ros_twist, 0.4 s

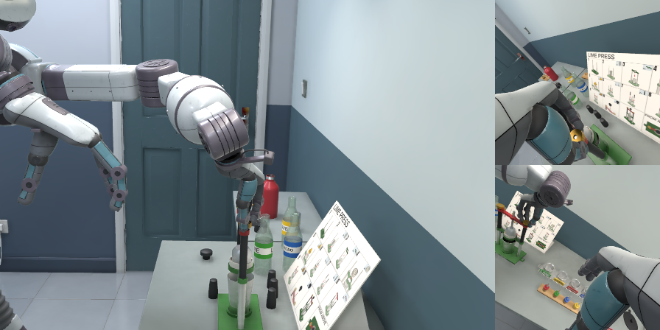R 432 -543 445, 0 0 -100, 100 0 0, 119, tips 21 -14 152, 30 130 154, 6 130 155. L 737 -240 292, 0 0 -100, -38 -92 0, 20, tips 22 -37 153, 30 -76 153, 6 -79 154. Base. Camera 658 -1318 702, 7 97 -25, 100 -6 4

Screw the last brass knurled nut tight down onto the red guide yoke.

right_twist: {linear: {x: 0.000, y: 0.000, z: 0.000}, angular: {x: 0.00, y: 0.00, z: 0.00}}
right_gripper: {position: 0.119}
right_thumb: {thumb_x: 0.000, thumb_y: 0.000, thumb_z: 0.000}
right_index: {index_x: 0.000, index_y: 0.000, index_z: 0.000}
right_middle: {middle_x: 0.000, middle_y: 0.000, middle_z: 0.000}
left_twist: {linear: {x: -0.004, y: -0.007, z: 0.001}, angular: {x: -0.02, y: 0.00, z: -1.88}}
left_gripper: {position: 0.005}
left_thumb: {thumb_x: -0.001, thumb_y: -0.011, thumb_z: -0.002}
left_index: {index_x: -0.001, index_y: 0.006, index_z: 0.001}
left_middle: {middle_x: -0.001, middle_y: 0.006, middle_z: -0.001}
cmd_vel: {linear: {x: 0.000, y: 0.000}, angular: {z: 0.000}}
